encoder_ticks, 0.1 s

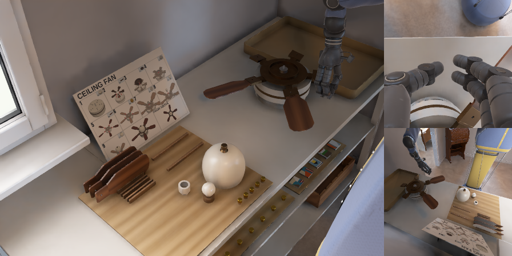R joints 96 74 -120 91 -75 17 19, 571 -656 948, -22 22 -95, 9 97 20, 14, tips 0 -19 176, 15 17 178, -15 17 178. Torso joints 863. Base. Camera -21 677 1996, 53 -53 -66, -72 -69 -3
3145,2896,682,3079,1195,2239,2260,14,0,-19,176,15,17,178,-15,17,178,863,0,0,2048

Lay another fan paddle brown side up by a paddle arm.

3142,2896,686,3079,1195,2238,2260,14,0,-19,176,15,17,178,-15,17,178,890,0,0,2048
